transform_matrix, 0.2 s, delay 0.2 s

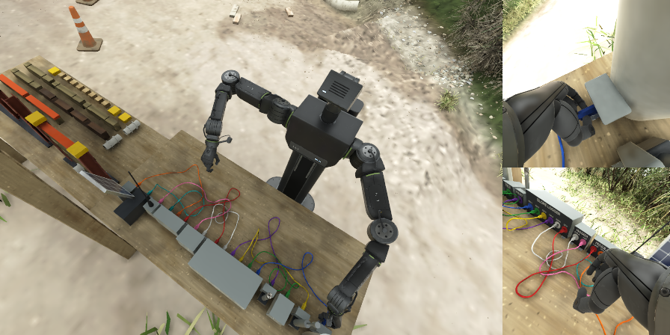R 391 -345 174, -2 26 -97, 100 9 0, 15, tips 14 20 90, 14 59 92, 6 37 62, -8 34 55, -18 33 50. L 649 413 35, 34 -34 -88, 3 -93 37, 2, tips 13 -29 89, 15 -50 91, 6 -37 53, -8 -35 47, -18 -35 43. Base. Camera 849 68 1182, -48 -23 -85, -55 83 9
right matrix: -0.083 0.996 -0.025 0.391 0.962 0.087 0.259 -0.345 0.261 -0.002 -0.965 0.174; gripper: 0.015; thumb: 0.014 0.020 0.090; index: 0.014 0.059 0.092; middle: 0.006 0.037 0.062; ring: -0.008 0.034 0.055; little: -0.018 0.033 0.050
left matrix: 0.941 0.034 0.337 0.649 0.155 -0.927 -0.341 0.413 0.301 0.374 -0.877 0.035; gripper: 0.002; thumb: 0.013 -0.029 0.089; index: 0.015 -0.050 0.091; middle: 0.006 -0.037 0.053; ring: -0.008 -0.035 0.047; little: -0.018 -0.035 0.043
base: 0.000 0.000 0.000

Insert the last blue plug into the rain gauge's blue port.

right matrix: -0.083 0.996 -0.025 0.393 0.962 0.087 0.260 -0.345 0.261 -0.003 -0.965 0.173; thumb: 0.014 0.019 0.091
left matrix: 0.942 0.026 0.333 0.647 0.148 -0.927 -0.344 0.412 0.300 0.373 -0.878 0.035; gripper: 0.000; thumb: 0.016 -0.044 0.080; index: 0.019 -0.033 0.080; ring: -0.008 -0.036 0.047
